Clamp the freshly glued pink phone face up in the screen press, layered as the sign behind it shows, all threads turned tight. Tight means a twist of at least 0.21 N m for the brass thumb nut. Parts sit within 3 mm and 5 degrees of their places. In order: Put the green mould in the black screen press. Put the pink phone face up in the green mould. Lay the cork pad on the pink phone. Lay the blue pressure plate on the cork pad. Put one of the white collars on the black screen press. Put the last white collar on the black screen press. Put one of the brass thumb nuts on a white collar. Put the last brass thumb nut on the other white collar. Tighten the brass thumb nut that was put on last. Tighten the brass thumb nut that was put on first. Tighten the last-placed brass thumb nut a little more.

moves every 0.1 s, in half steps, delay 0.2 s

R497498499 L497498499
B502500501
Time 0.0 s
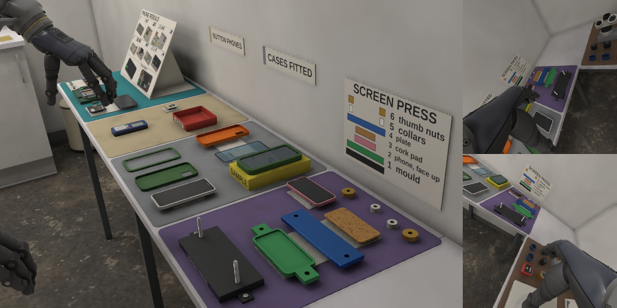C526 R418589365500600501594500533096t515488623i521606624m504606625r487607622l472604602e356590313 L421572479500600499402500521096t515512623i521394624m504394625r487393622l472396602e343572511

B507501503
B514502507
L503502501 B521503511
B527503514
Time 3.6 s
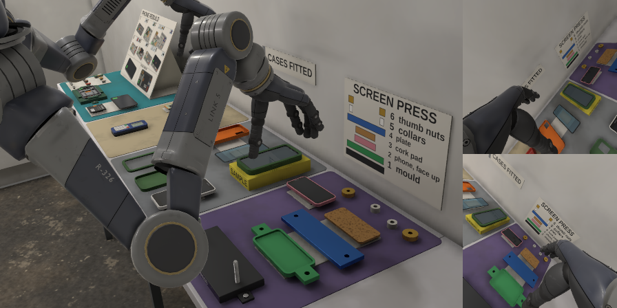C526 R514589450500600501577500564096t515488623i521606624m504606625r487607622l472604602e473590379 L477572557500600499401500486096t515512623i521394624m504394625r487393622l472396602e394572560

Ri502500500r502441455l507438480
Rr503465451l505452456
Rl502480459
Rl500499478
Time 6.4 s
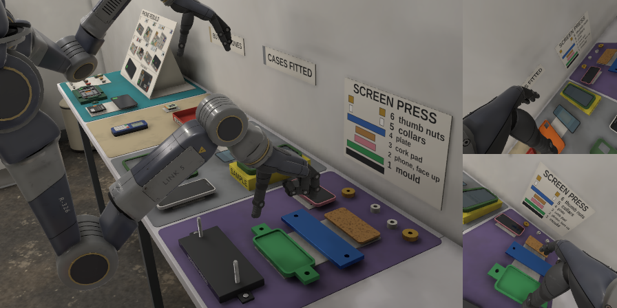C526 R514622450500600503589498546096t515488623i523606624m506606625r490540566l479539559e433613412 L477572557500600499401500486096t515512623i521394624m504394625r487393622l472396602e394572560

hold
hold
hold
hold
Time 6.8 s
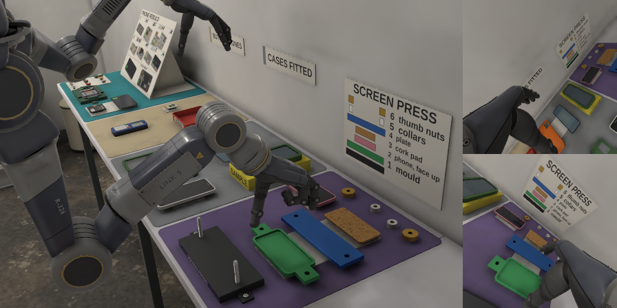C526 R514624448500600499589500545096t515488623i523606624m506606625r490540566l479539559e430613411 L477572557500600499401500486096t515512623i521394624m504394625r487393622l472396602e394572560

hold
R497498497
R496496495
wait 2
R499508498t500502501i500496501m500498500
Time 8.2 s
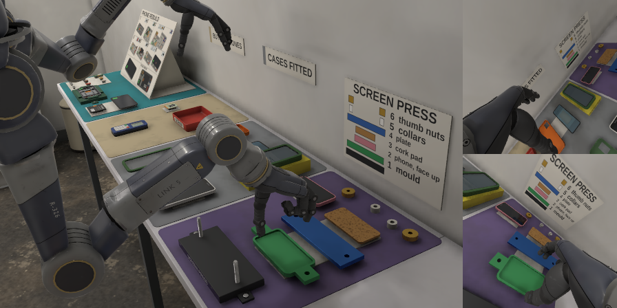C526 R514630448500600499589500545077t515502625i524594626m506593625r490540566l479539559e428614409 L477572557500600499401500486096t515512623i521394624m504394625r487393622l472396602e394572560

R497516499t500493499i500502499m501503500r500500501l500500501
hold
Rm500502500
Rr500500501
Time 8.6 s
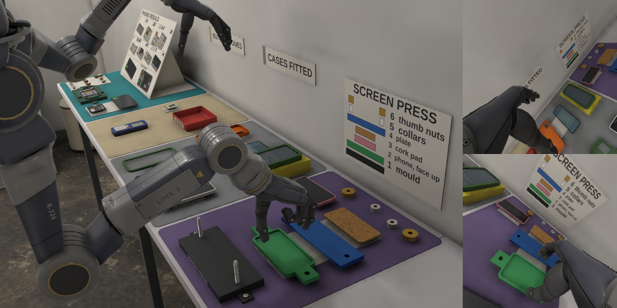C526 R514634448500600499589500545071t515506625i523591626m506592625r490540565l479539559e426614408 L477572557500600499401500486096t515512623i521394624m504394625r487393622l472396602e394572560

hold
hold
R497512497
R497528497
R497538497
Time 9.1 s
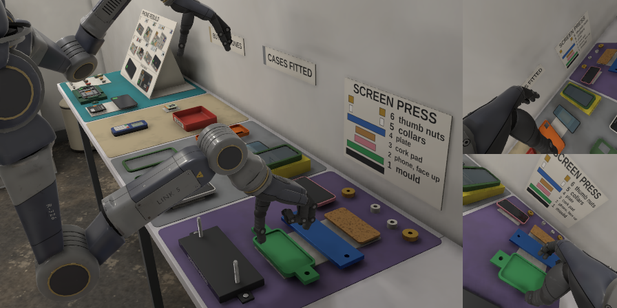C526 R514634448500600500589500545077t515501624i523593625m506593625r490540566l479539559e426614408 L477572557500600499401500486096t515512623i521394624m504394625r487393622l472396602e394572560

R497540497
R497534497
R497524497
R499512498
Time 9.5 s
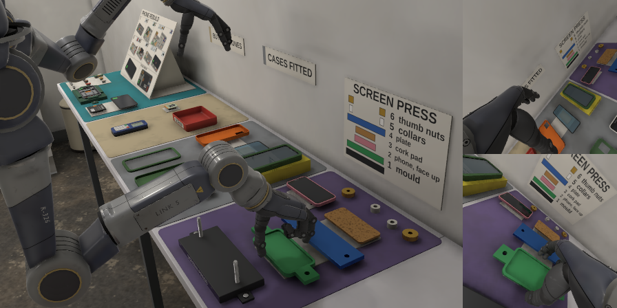C526 R513642447500600500589500545077t515501624i523593625m506593625r490540566l479539559e423615405 L477572557500600499401500486096t515512623i521394624m504394625r487393622l472396602e394572560

R499504498
hold
Rt500506500i500495500m500496500
Rt500513500i500488500m500488500
Ri500488500m500488500
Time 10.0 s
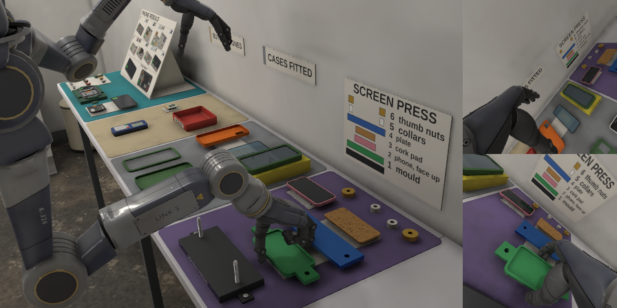C526 R513645447500600500589500545077t515501624i523593625m506593625r490540566l479539559e422615404 L477572557500600499401500486096t515512623i521394624m504394625r487393622l472396602e394572560

Rt500503500i500499500m500500499
Rt500512500i500498500m500499499r500500498l500500498
Rt501521499i499494500m500495499r500500497
Rt501522498i499490500m500491499r500500497l501500497
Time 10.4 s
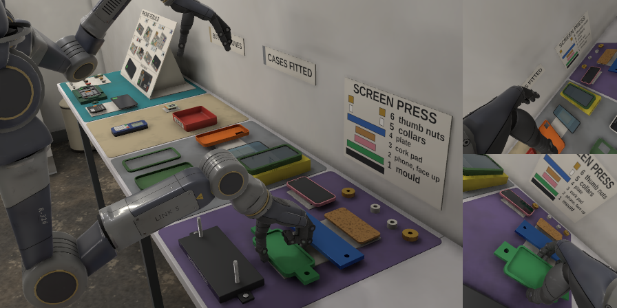C526 R513645447500600500589500545065t515506624i524586625m506586626r490540566l479539559e422615404 L477572557500600499401500486096t515512623i521394624m504394625r487393622l472396602e394572560

Rt502522497i499487499m500488498r500500497
Rr500500497l501501498
Rr500500497l500500498
Rm500489499r500500497l500500498
R497496499
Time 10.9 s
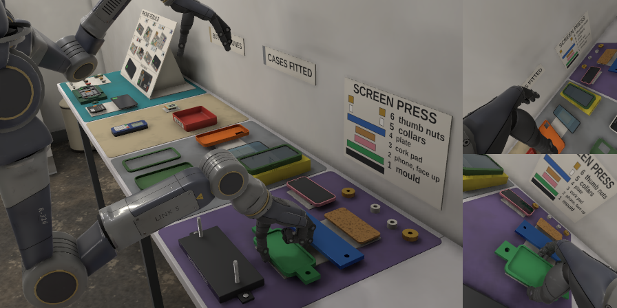C526 R513645447500600500589500545063t515509624i523586625m506587625r490540561l479540555e422615404 L477572557500600499401500486096t515512623i521394624m504394625r487393622l472396602e394572560

R497484499t501523498r500501497l500501498
R493468498
R476452497
R453442496t501523497r499501499l500501499
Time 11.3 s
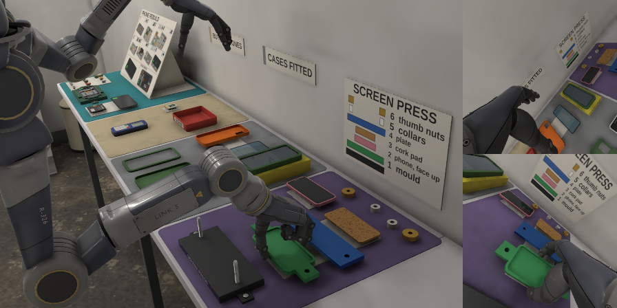C526 R513643447500600500589500545063t515509624i523586625m506586625r491540558l479540553e423615404 L477572557500600499401500486096t515512623i521394624m504394625r487393622l472396602e394572560

R427446494
R410458493
R403478492r500501499l500501499
R408496493
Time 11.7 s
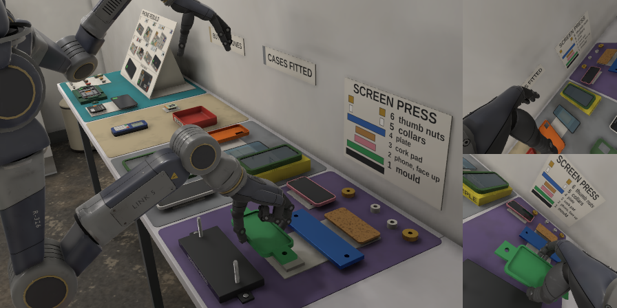C526 R501631447501600500589500545063t515509624i523586625m506586625r490541557l478541552e419615400 L477572557500600499401500486096t515512623i521394624m504394625r487393622l472396602e394572560

R431502494
R457502497
R479502498
hold
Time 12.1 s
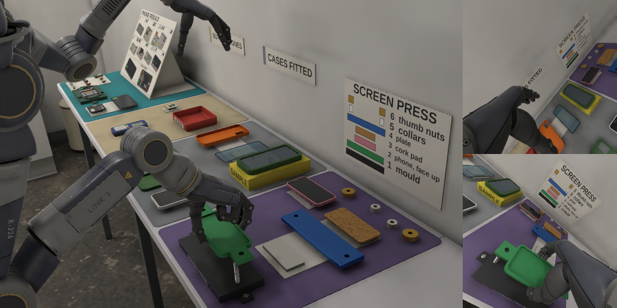C526 R483630445501600500589500545063t515509624i523586625m506586625r490542556l478542551e408612387 L477572557501600499401500486096t515512623i521394624m504394625r487393622l472396602e394572560

hold
hold
hold
R497500497
R497504497
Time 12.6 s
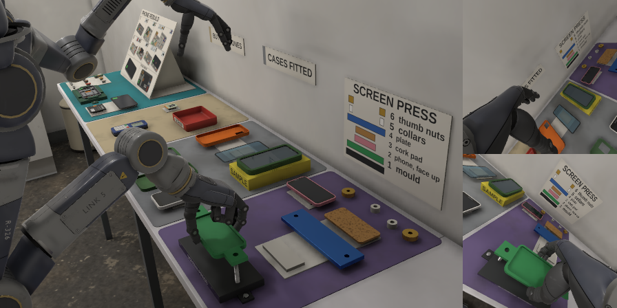C526 R482630445500600500589500545063t515509624i523586625m506586625r490542556l478542551e407611385 L477572557500600499401500486096t515512623i521394624m504394625r487393622l472396602e394572560

R497510499
R497516499
R497524499
R499530498
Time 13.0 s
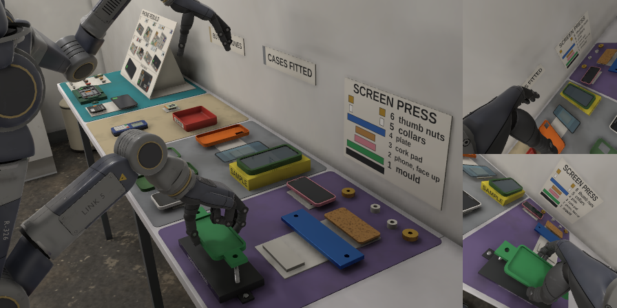C526 R482631445500600500589500545063t515509624i523586625m506586625r490542556l478542551e406611384 L477572557500600499401500486096t515512623i521394624m504394625r487393622l472396602e394572560

R499536498
R497536499
R497530499
R499518498
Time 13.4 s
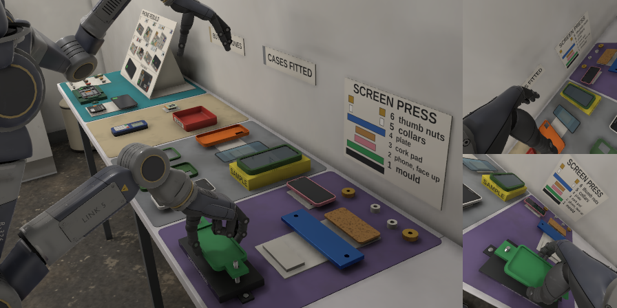C526 R482638445500600500589500545063t515509624i523586625m506586625r490542556l478542551e405610382 L477572557500600499401500486096t515512623i521394624m504394625r487393622l472396602e394572560

R499508498
hold
hold
Rt501512499i500494500m500495499
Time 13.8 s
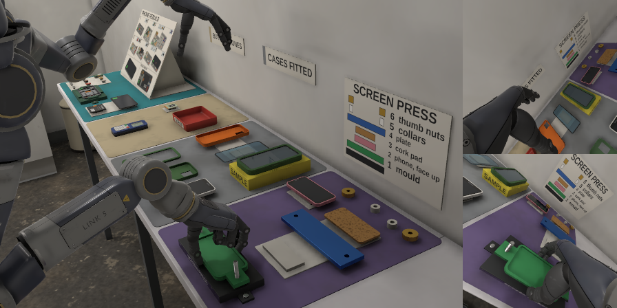C526 R482643445500600500589500545063t515509624i523586625m506586625r490542556l478542551e403609380 L477572557500600499401500486096t515512623i521394624m504394625r487393622l472396602e394572560

Rt500499500i500499500m500499500
Rt500499500i500502500m500502500
Rt500498500i500503500m500503500
Rt500498500i500504500m500505500
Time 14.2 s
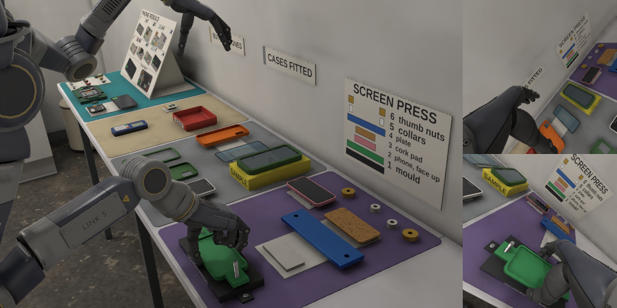C526 R482643445500600500589500545065t515506624i524586625m506586625r490542556l478542551e403609380 L477572557500600499401500486096t515512623i521394624m504394625r487393622l472396602e394572560

Rt500494500i500506500m500507501r500499502l500499501
Rt500496500i500506500m500507501r500498506l501498505
Ri500502500m500507501r500500505l500499503
Ri500499500r500500503l501498505
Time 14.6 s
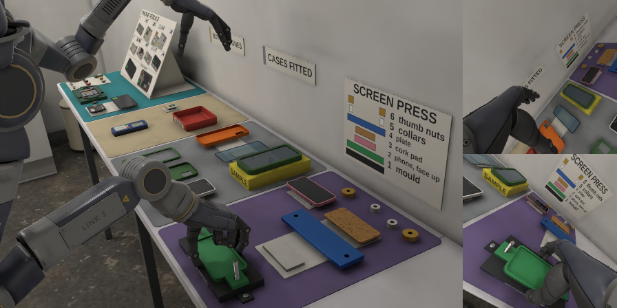C526 R482643445500600500589500545075t515502624i524592625m506591625r490541557l478542552e403609380 L477572557500600499401500486096t515512623i521394624m504394625r487393622l472396602e394572560

Rm500499500r500500502l500500503
R499490498m500496500r500500502l500500502
R499476498r500500502l500500502
R506464505t500504500i500496500m500495500r500499504l501499502
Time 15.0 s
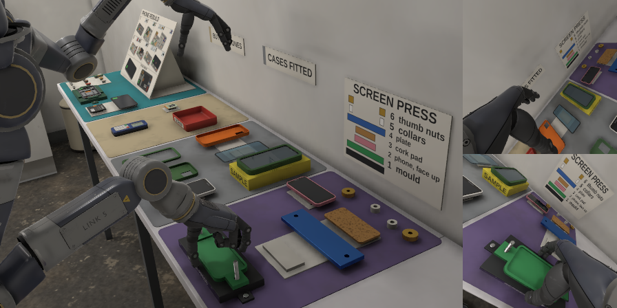C526 R482643445500600499589500545078t515501624i524593625m506595626r490541562l478540557e403609380 L477572557500600499401500486096t515512623i521394624m504394625r487393622l472396602e394572560

R516454518t500502500i500498500m500500499r500499503l501499502
R535462537t500510501i500494501m500496500r500500501l501500500
R555480560t500502500i500498500m500498500r500500501l500500501
R567494573t500507500i500496500m500496500r500500499l500500499
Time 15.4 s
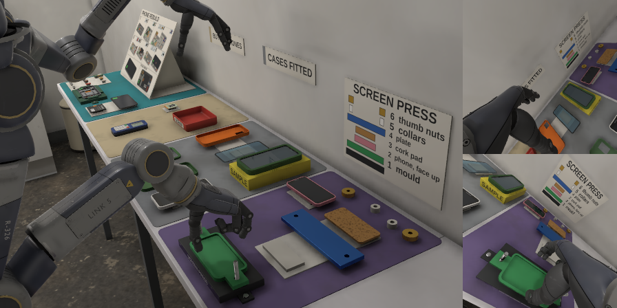C526 R484635448500600500589500545072t515504624i524590625m506591625r490540566l479539559e407611385 L477572557501600499401500486096t515512623i521394624m504394625r487393622l472396602e394572560

R570498577500498500500t500498500i500501500m500499500r500500501l500500501
R569498575t500497500
R569498573502498499500
R569500573
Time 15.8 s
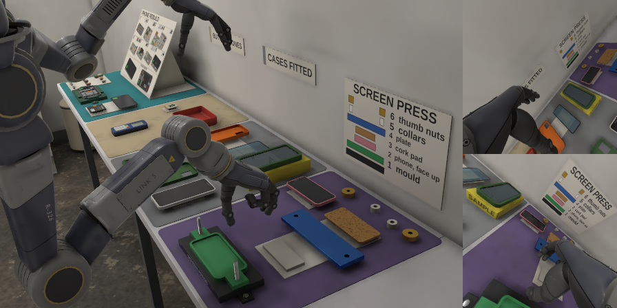C526 R500633465499600499589501546065t515508625i524587626m506588625r490540566l479539560e422615403 L477572557500600499401500486096t515512623i521394624m504394625r487393622l472396602e394572560

R569500575r500500499e555476575
R569498575501498497500
R568498575
R566500571
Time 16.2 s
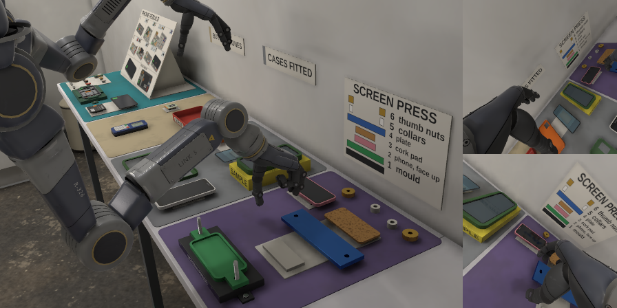C526 R515633482499600500588501547068t515505625i524588626m506588625r490540566l479539560e436611420 L477572557501600499401500486096t515512623i521394624m504394625r487393622l472396602e394572560

R566500570
R553498557501498497500 L499498496
R535498537
R519500519
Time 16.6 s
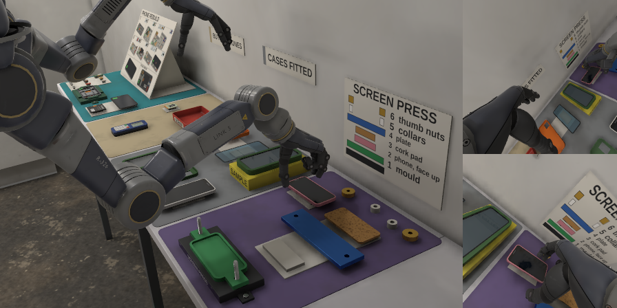C526 R530633498499600499588501548068t515505625i524588626m506588625r490540566l479539560e449601434 L477572557501600499401500486096t515512623i521394624m504394625r487393622l472396602e394572560

hold
R499500498
hold
hold
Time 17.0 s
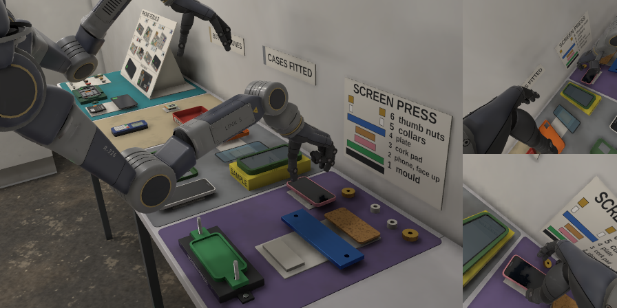C526 R534633502500600500587500548068t515505625i524588626m506588625r490540566l479539560e453597438 L477572557500600499401500486096t515512623i521394624m504394625r487393622l472396602e394572560

hold
R501514496
R501528496
R498538494
R498540494
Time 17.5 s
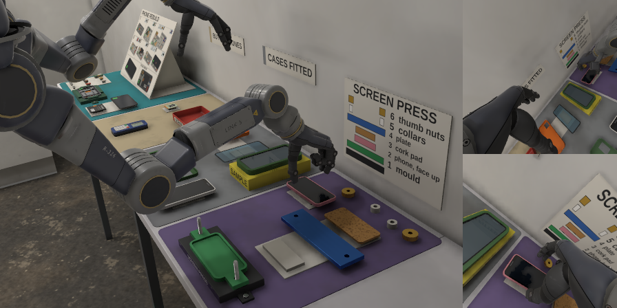C526 R534636502500600500587500548068t515505625i524588626m506588625r490540566l479539560e453597438 L477572557500600499401500486096t515512623i521394624m504394625r487393622l472396602e394572560

R499534496
R499524498
R499512498
hold
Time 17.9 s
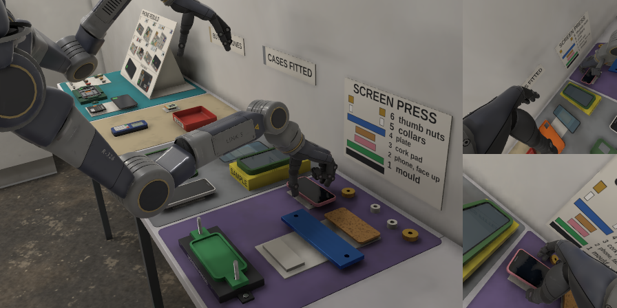C526 R534644502500600500587500548068t515505625i524588626m506588625r490540566l479539560e453598437 L477572557500600499401500486096t515512623i521394624m504394625r487393622l472396602e394572560

hold
Rt500503500i500497500m500496500
Rt500511500i500489500m500488500
Rt500511500i500489500m500488500
Rt500510500i500491500m500495500
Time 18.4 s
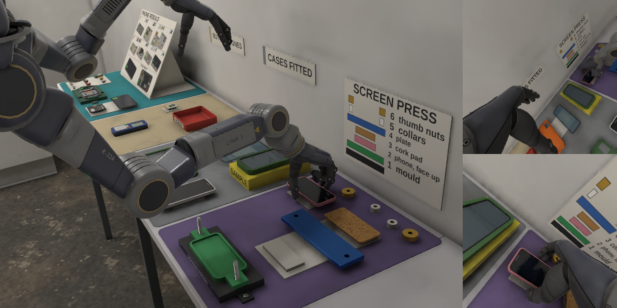C526 R534645502500600500588500548064t515507625i524586626m506586625r490540566l479539560e453598436 L477572557500600499401500486096t515512623i521394624m504394625r487393622l472396602e394572560

Rt500503499i500501499m500500499l500500499
Rt500508499i500500499m500497498r500501498l500500497
Rt501513499i499497500m500494499r500500497
Rt501511499i499495500m500494499r500500497l501500497
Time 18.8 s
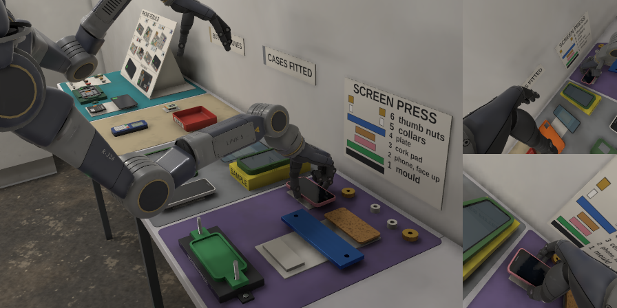C526 R534645502500600500588500548055t515511624i524581625m506581625r490540566l479539560e453598436 L477572557500600499401500486096t515512623i521394624m504394625r487393622l472396602e394572560

Rt500513499i499492500m500491499r500500497
Ri500492499r500500497l501501498
Rr500500497l500500498
R499496496r500500497l500500498
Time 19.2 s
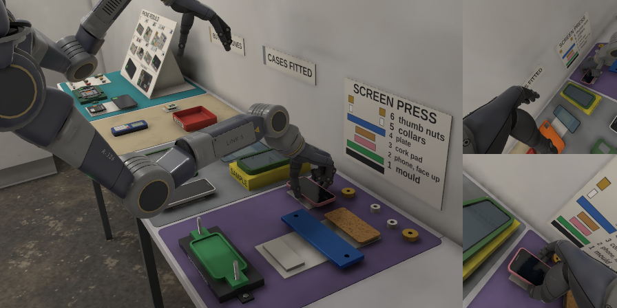C526 R534645502500600500588500548053t515512624i523581626m507580625r490540562l479539556e453598436 L477572557500600499401500486096t515512623i521394624m504394625r487393622l472396602e394572560

R497482497
R493468492i499494500r500501497l500501498
R478464469500502500500
R457468444
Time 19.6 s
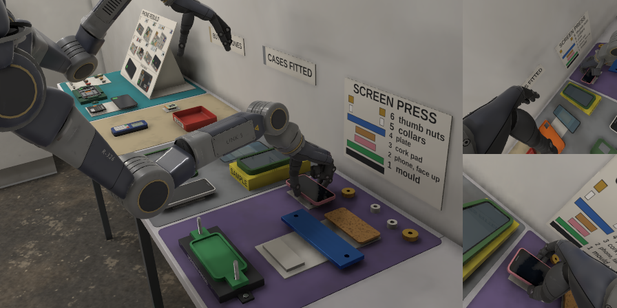C526 R534642502500600500588500548053t515511625i524580625m507580625r490540559l479540554e453598436 L477572557500600499401500486096t515512623i521394624m504394625r487393622l472396602e394572560

R443478426t501514498r499501499l500501499
R436486417
R433490412501502502500
R433490412t501514499i500494499r500502499
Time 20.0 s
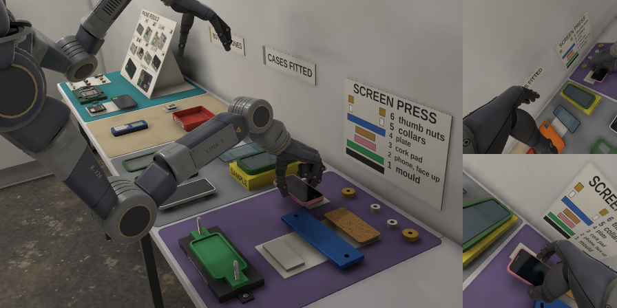C526 R524637489501600500588499547053t515512624i523580626m507580625r490542557l478541552e445605429 L477572557500600499401500486096t515512623i521394624m504394625r487393622l472396602e394572560

R433492414
R433492414498502501500
R433490412
R431492413
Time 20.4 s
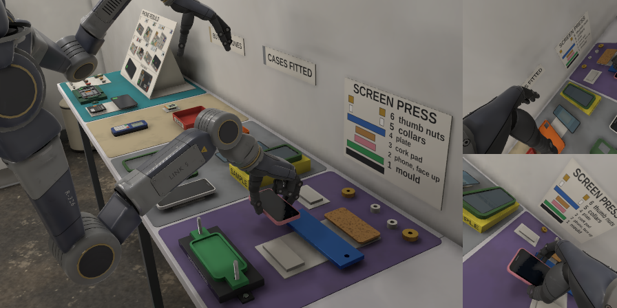C526 R510635471501600500589499547053t515511624i524580625m507580625r490543556l478542551e432613414 L477572557500600499401500486096t515512623i521394624m504394625r487393622l472396602e394572560

R426498418
R421506428501502502500
R426514445
R436520463
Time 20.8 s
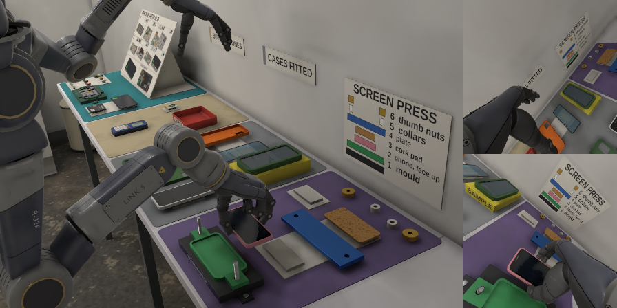C526 R494633453501600500589499546053t515511624i524580625m507580625r490543556l478542551e417614398 L477572557500600499401500486096t515512623i521394624m504394625r487393622l472396602e394572560

R457522478
R477522488
R492512494
R497504497
